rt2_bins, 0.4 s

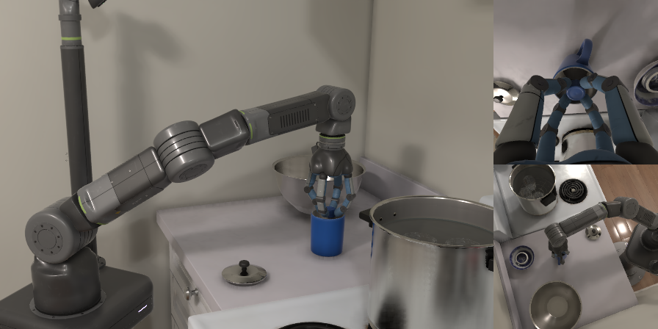R 501 359 108, 0 0 -100, 100 -9 0, 26, tips 0 -21 146, 21 0 146, 0 21 146, -21 0 146. Camera 902 -965 603, -40 87 -27, 91 42 0

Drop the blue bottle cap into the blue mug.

0 128 128 133 128 128 128 205 128 119 132 141 127 133 127 140 133 117 129 133
